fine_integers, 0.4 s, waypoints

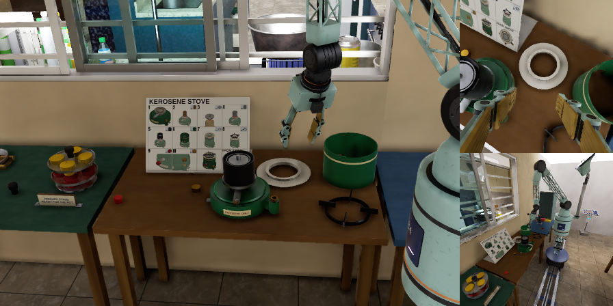R 420 -471 239, 18 -29 -94, -92 -39 -5, 83. Base. Camera 439 1021 1041, 13 -86 -50, -99 -12 -5
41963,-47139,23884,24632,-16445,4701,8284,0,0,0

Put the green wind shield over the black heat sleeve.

27428,-51968,22450,20254,-21232,3016,3506,12,1,-1
